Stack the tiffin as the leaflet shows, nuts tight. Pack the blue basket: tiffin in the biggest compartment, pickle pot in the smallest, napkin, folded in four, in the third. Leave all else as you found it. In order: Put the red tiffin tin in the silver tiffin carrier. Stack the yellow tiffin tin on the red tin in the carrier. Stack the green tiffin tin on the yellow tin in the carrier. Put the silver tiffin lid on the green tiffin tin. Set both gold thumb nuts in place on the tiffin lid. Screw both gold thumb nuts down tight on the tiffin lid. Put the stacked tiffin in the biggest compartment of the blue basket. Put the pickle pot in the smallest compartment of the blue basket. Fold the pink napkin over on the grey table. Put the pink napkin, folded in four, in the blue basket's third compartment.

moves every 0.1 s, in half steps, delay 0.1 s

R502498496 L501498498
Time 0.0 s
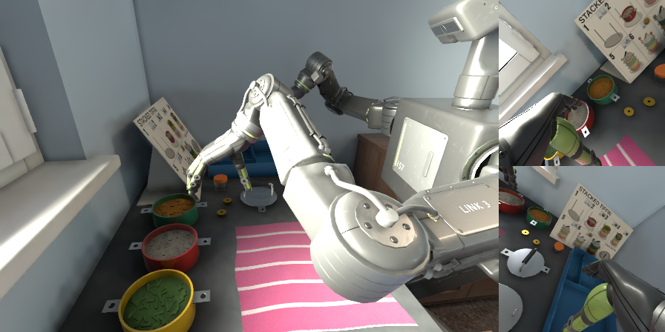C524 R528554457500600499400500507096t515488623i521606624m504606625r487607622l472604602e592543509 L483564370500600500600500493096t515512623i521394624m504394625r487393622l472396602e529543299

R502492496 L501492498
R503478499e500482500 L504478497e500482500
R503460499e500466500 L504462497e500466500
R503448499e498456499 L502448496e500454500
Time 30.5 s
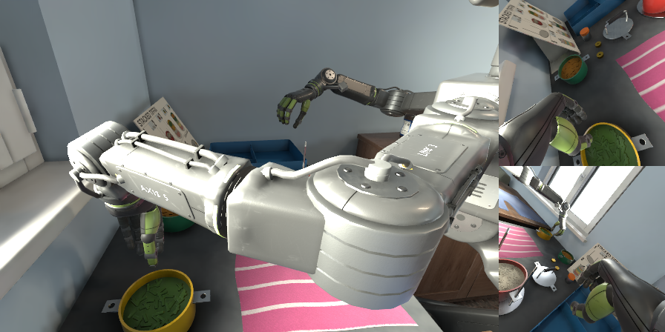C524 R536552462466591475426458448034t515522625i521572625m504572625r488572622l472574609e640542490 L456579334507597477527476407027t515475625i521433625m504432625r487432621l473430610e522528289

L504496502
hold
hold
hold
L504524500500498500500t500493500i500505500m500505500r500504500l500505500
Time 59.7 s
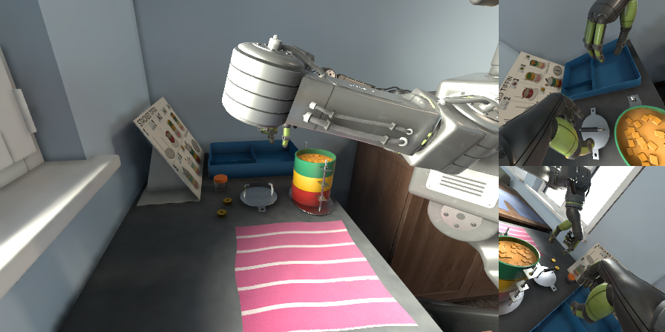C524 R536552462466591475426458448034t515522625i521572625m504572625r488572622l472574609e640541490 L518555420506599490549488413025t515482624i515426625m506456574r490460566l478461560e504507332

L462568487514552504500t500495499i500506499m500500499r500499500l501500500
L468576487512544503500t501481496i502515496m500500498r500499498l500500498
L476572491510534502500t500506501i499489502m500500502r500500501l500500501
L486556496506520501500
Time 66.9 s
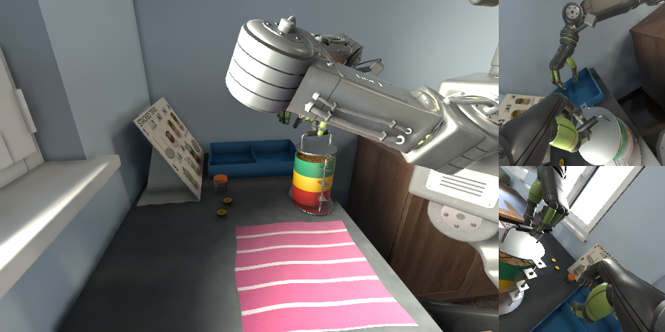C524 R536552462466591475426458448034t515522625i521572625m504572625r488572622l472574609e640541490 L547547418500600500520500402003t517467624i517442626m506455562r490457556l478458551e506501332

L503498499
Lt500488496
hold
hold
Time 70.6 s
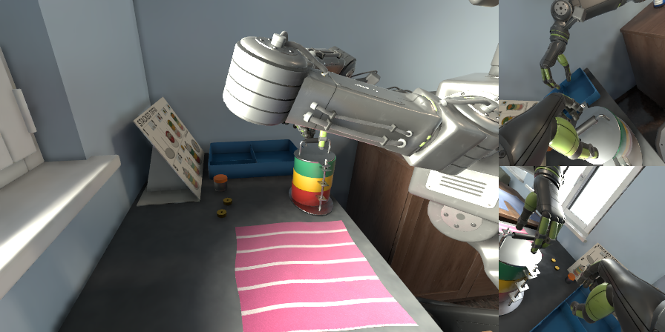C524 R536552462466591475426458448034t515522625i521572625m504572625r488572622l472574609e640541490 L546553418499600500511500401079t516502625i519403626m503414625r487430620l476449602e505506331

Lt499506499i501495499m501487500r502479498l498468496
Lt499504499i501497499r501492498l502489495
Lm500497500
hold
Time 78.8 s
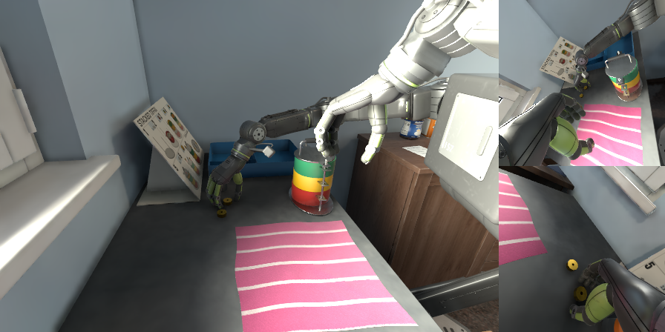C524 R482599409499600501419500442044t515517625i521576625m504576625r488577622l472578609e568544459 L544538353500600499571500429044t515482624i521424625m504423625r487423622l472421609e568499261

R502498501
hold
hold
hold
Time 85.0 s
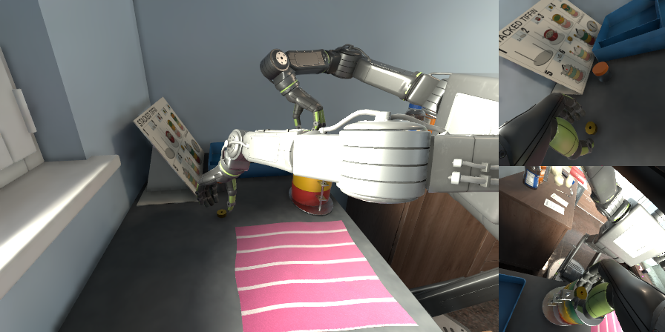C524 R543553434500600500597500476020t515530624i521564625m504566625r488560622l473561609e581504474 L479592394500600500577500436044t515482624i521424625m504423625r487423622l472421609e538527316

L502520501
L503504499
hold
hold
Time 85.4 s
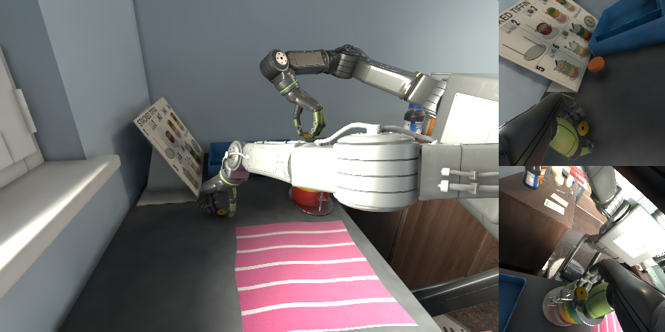C524 R543553434500600500597500476020t515530624i521564625m504566625r488560622l473561609e581504474 L479598395500600500577500436044t515482624i521424625m504423625r487423622l472421609e538530318

Rt500513497m500493498
L501502498
L501508498
L503510499
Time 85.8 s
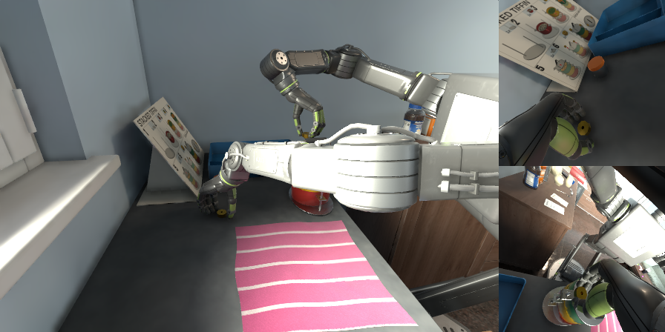C524 R543553434500600499597500476020t515530625i521564625m504566625r488560622l473561609e581504474 L479599395500600500577500436044t515482624i521424625m504423625r487423622l472421609e538531318

L503508499
L504498497
hold
L501498498
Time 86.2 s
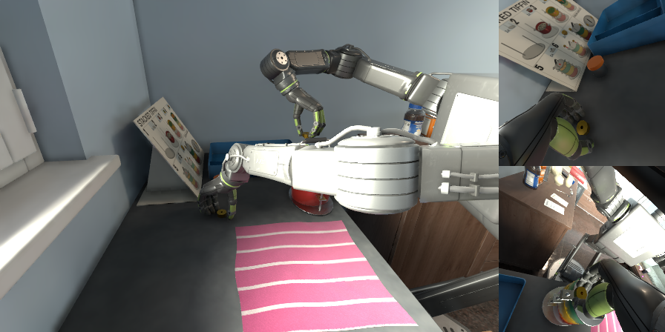C524 R543553434500600499597500476020t515530625i521564625m504566625r488560622l473561609e581504474 L479599395500600500577500436044t515482624i521424625m504424625r487423622l472421609e538531318

hold
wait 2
L504496497t500495500i500505500m500505500r500505500l500504500
L504494497499500502500
Li500505500m500505500r500505500l500504500
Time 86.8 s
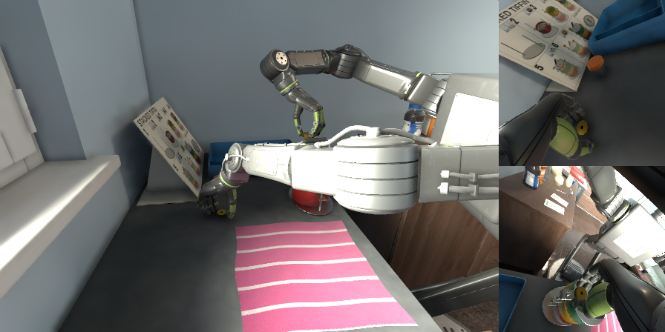C524 R543553434500600499597500476020t515530625i521564625m504566625r488560622l473561609e581504474 L479599395500600500577500436042t515482624i521425625m504425625r487424622l472422609e538531318

Lt500496500i500505500m500505500r500506500l500505500
Li500505500m500505500r500506500
Lt500496500i500505500m500505500r500506500l500505500
Lt500496500i500505500m500505500r500506500l501505500
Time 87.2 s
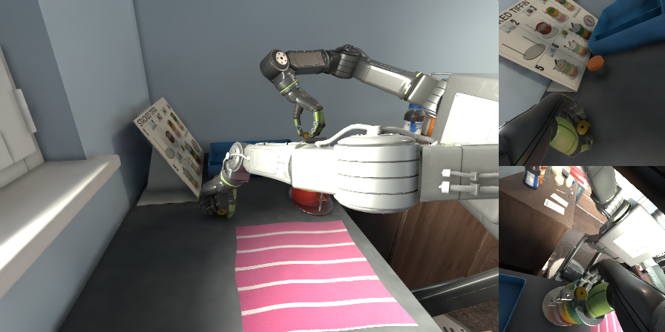C524 R543553434500600499597500476020t515530625i521564625m504566625r488560622l473561609e581504474 L479599395499600500577500436029t515476624i521432625m504432625r487432622l472428609e538531318

Lt500496500i500505500m500505500r500506500l501505500
Lt500499500i500505500m500505500r500506500l500506500
Lt500497499i500502499m500500499r500503500l500507500
Lt501491498i500503499m500500499l500505500
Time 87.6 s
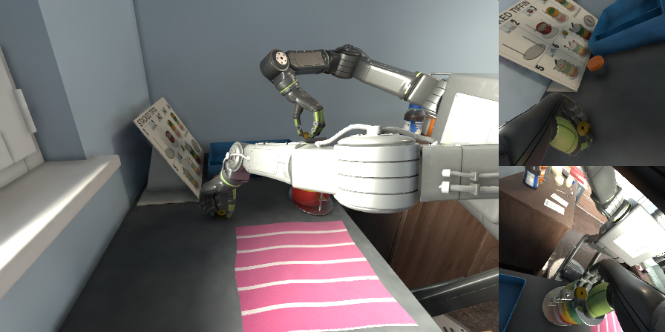C524 R543553434500600499597500476020t515530625i521564625m504566625r488560622l473561609e581504474 L479598395499600500577500436023t515474625i521437626m504437626r487440622l473434609e538531318

Lt501484496i500505498m500501499
Li499507498m500503499
Lt500491498i499506498m500504499r500501500l500501500
hold
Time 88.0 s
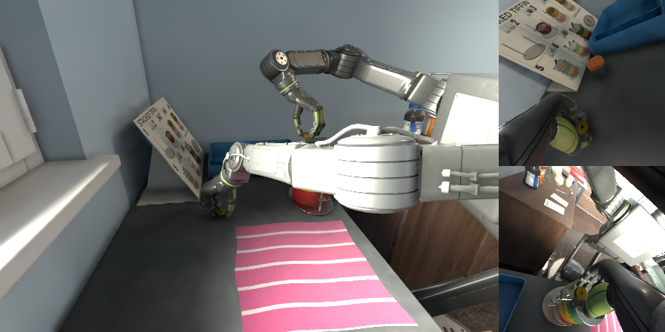C524 R543553434500600499597500476020t515530625i521564625m504566625r488560622l473561609e581504474 L479599395499600500577500436020t515471624i521436626m504435625r487441622l472439609e538531318

Li500507498
Rt499513496m501492497 L501492498
L501468498
L505438498
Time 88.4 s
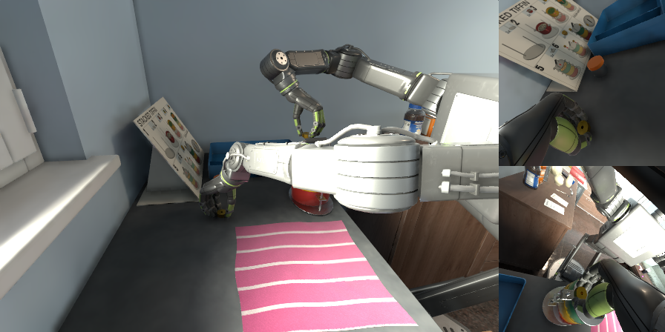C524 R543553434500600499597500476020t515530625i521564625m504566625r488560622l473561609e581504474 L479598395500600500577500436021t515472624i521436625m504436625r487442622l472440609e538531318

L518408500500494500500t500490498
L533388500500488500500e503430484
L551384500500482500500t500488497i499507498m500504499e509418480
L566388500498476499500t501487496i499508497m500505498e515418483
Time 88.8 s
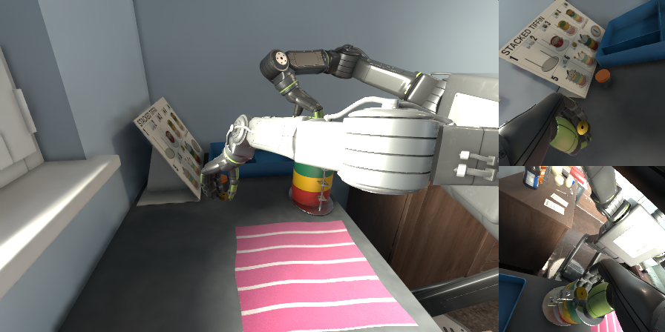C524 R543553434500600500597500476020t515530625i521563625m504566625r488560622l473561609e581504474 L482581395499600500580501440021t515472624i521437625m504436625r487442622l472440609e539520314

L578396499498470499500i499508498e518422491
L588404501498468499500t501486496i500510498m501506498r500501500l500501500e522422499
L601426501498462499500e523430507
L616448502501456498500e524436520
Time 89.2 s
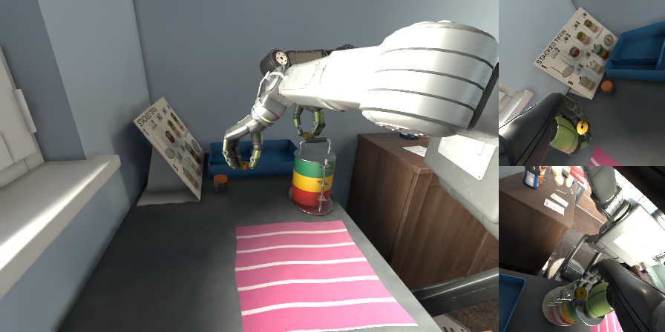C524 R543553434500600500597500476020t515530625i521563625m504566625r488560622l473561609e581504474 L498559395499600500590501457020t515471624i521436626m504436625r487442622l472440609e542502311

L625472501501452498500e523444535
L630486501498450499500e525450549
L632486502498450499500e527454561
Rt501513496 L627482502498452499500e530458567
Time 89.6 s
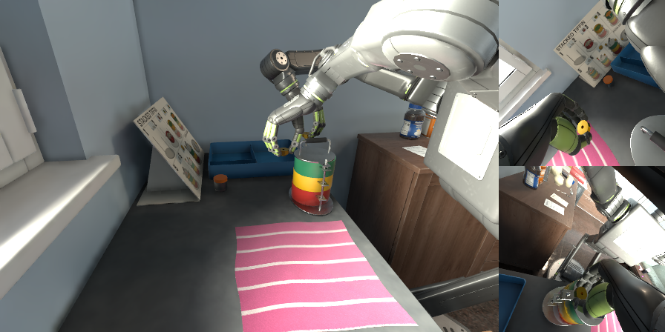C524 R543553434500600500597500476020t515530625i521563625m504566625r488560622l473561609e581504474 L524551396499600500600501491020t515471624i522437626m504436625r487443622l472441609e548490317

L612482502499458497500e530464563
L594490502499464497500
L560508499499478497500
L528524498499490497500
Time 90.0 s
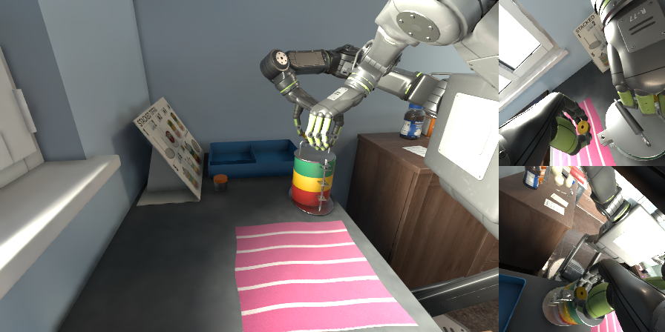C524 R543553434500600499597500476020t515530625i521563625m504566625r488560622l473561609e581504474 L547548396499600500598501522020t515471624i522437626m504436625r487443622l472441609e554482330

L508520497
L503506499
hold
hold
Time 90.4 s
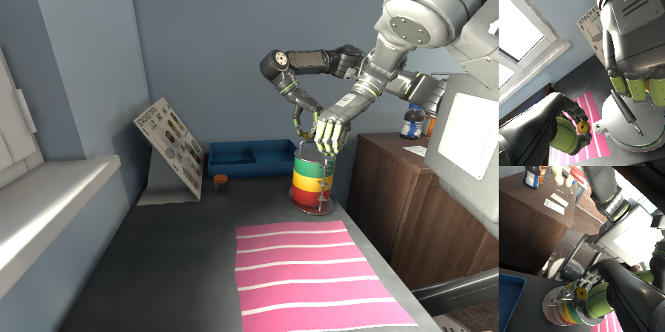C524 R543553434500600500597500476020t515530625i521563625m504566625r488560622l473561609e581504474 L550552396500600500596500526020t515471624i522437626m504436625r487443622l472441609e554483333

hold
hold
hold
R504504506 L498506508
R507512514 L494512517501500503500e491522520
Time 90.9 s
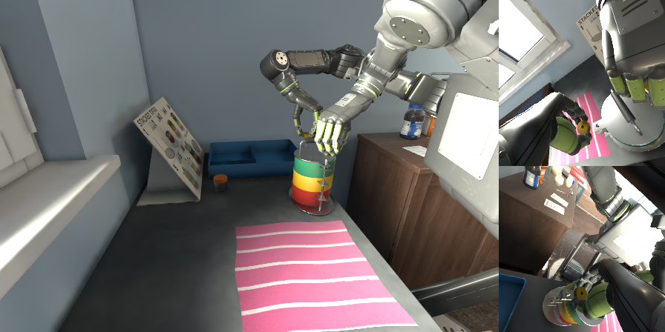C524 R543553434500600499597500476020t515530625i521563625m504566625r488560622l473561609e581504474 L550552397501600500596499526020t515471624i522437626m504436625r487443622l472441609e554483333

R506516516500498500500 L494516517e486530520
R502514510 L497514512e487526514
Le492516507
R504500497 L501500498
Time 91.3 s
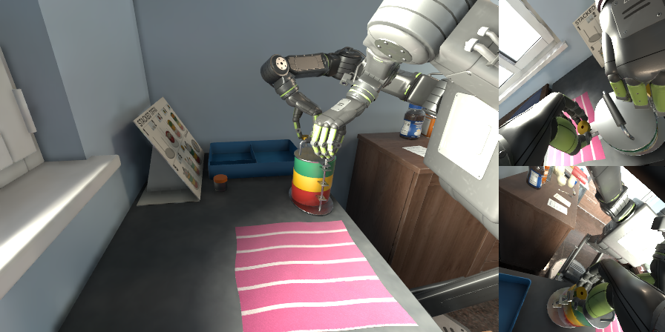C524 R544556437500600499597500477020t515530625i521563625m504566625r488560622l473561609e582506476 L549556400500600500597500526020t515471624i522437626m504436625r487443622l472441609e552488336

R504498497502500501500
hold
R501496498500502500500
R502498496500506500500 L502500496500504500500
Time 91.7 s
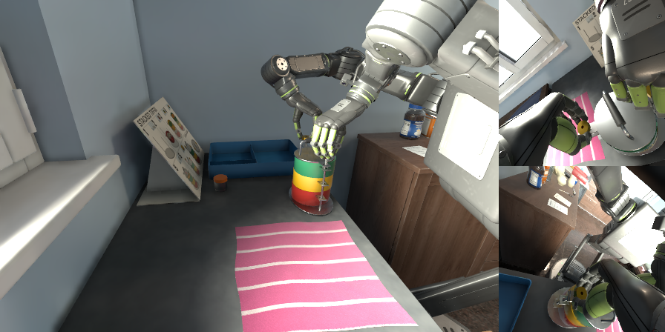C524 R544556437500600500597500477020t515530625i521563625m504566625r488560622l473561609e582506476 L549556400499600500597500526020t515471624i522437626m504436625r487443622l472441609e552488337

R503500495502512501500 L500502496500510500500
R504502495502514501500 L500502496500512500500
R504502495500514500500 L500502496500514500500
R504504497500514500500 L502504496500514500500
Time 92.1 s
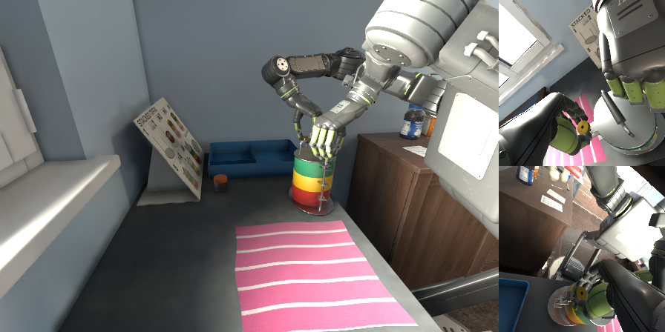C524 R544557437500600501595501469020t515530625i521563625m504566625r488560622l473561609e583506477 L549556400500600500598500520020t515471624i522437626m504436625r487443622l472441609e551489335

R504504497500514500500 L502504496501514498500
R504500497500514500500 L502504496501514498500
R502498496500514500500 L502502496500514500500
R502500496500514500500 L502502496500514500500
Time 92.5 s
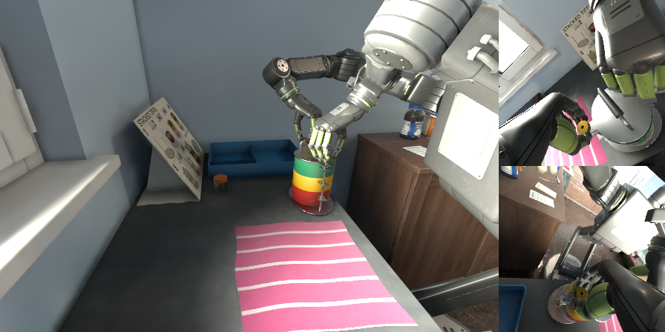C524 R544558437500600501591500458020t515530625i521563625m504565625r488560622l473561609e584507479 L549558400500600500600500509020t515471624i522437626m504436625r487443622l472441609e550490332

R504502497500514500500 L502504496500514500500
R504504497500512500500 L502504496500514500500
R504504497500512500500 L501502498502514501500
R502502496500514500500 L502500496502514501500
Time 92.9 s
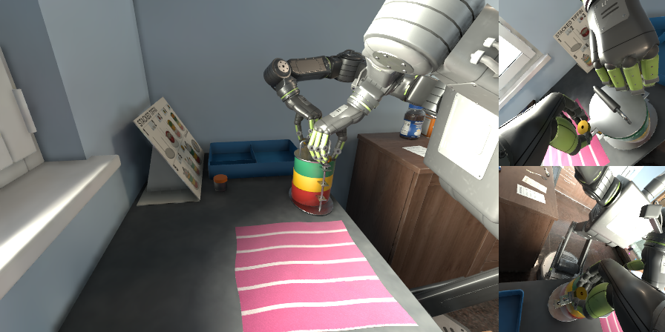C524 R545559436500600500587500450020t515529625i521563625m504565625r488560622l473561609e585508480 L549559400500600500600500498020t516472624i522437626m504436625r487443622l472441609e549491330

R502500496500514500500 L502498496500512500500
L502498496500508500500
hold
hold
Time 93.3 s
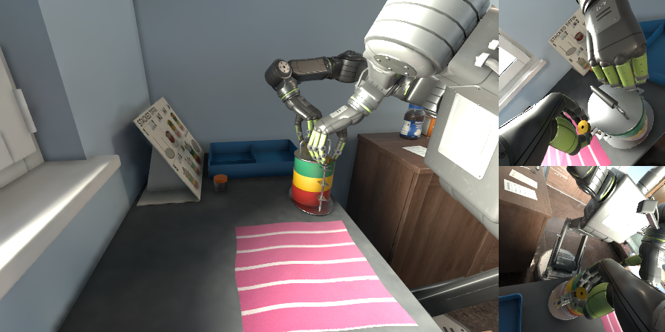C524 R545559436500600500582500443020t515529625i521563625m505565625r488560622l473561609e586508482 L549559400500600500600500491020t516472624i522437626m504436625r487443622l472441609e548491328

L501500498
R502500496 L501500498
R502502496 L502502496
L502504496
hold
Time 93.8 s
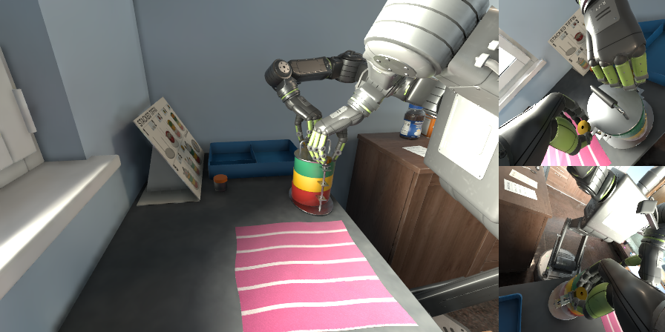C524 R545559436500600500583500444020t515529625i521562625m505564625r488560622l473561609e586509482 L549559400500600500600500491020t516472624i522437626m504436625r487443622l472441609e548491328

hold
R502502496500524500500 L502502496500522500500
R504500497500552500500 L502502496498550499500
R504500495499582502500e558504545 L504502497499580497500
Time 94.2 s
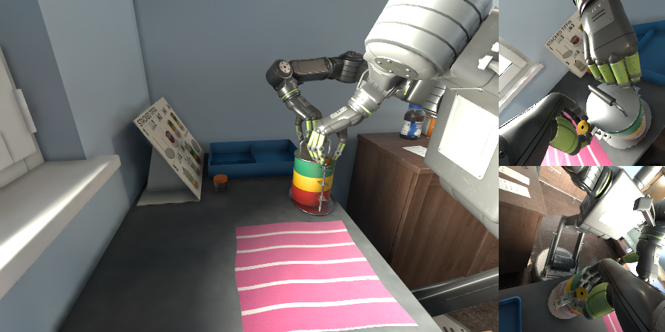C524 R545559436500600500575500434020t516529625i521562625m505564625r488560622l473561609e588509483 L549559400500600500598500480020t516472624i522437626m504437625r487443622l472441609e547492326

R505502494499602502500 L504502497501600498500i499510496e484534406
R503502493500606500500t501514496i500496498m499494497 L504502495501602498500
R503500493498602499500e582500543 L504502495500598500500e495530425
R503500495498596499500e577498534 L502502496503592499500t499487497i499510497
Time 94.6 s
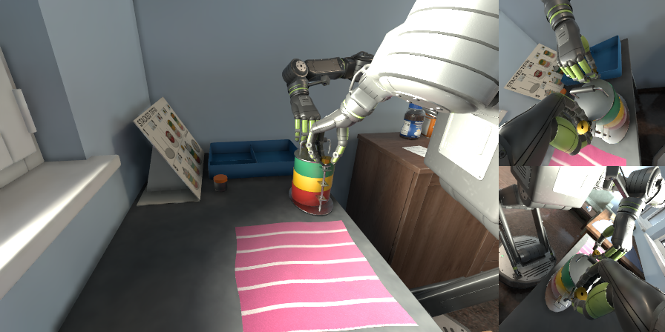C524 R545559436500600501514501401019t515528625i521562624m504564624r488560622l473561609e602509492 L550559399500600499563499422019t516472624i521437625m504437625r487443622l472441609e544498309

R503500495500590500500 L503500495503588499500
R502500492500586500500 L502500496503584499500
R502500492499582502500e550490512 L502500496501580498500e489546495
R501500494499578502500e539482505 L500500496501578498500
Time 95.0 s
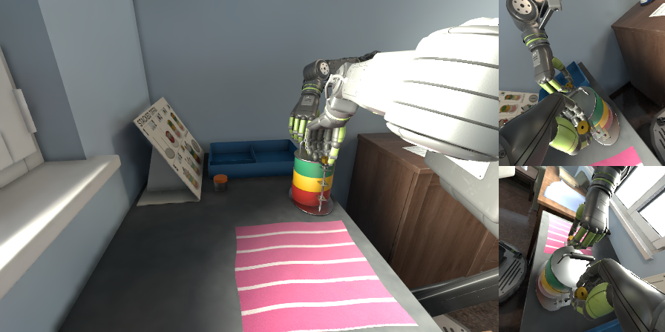C524 R545560435500600501450501413019t515529624i521562624m503564624r488560622l473561609e616509498 L550559399500600499504499400020t516472624i521438625m504437625r487443622l472441609e543506300

R501500494500578500500 L500500496503576499500
R501500494498578499500 L500500496503576499500
R501500494500578500500e496500500 L499500497501576498500e488538545
R501500494500580500500e476514500 L499500497500576500500
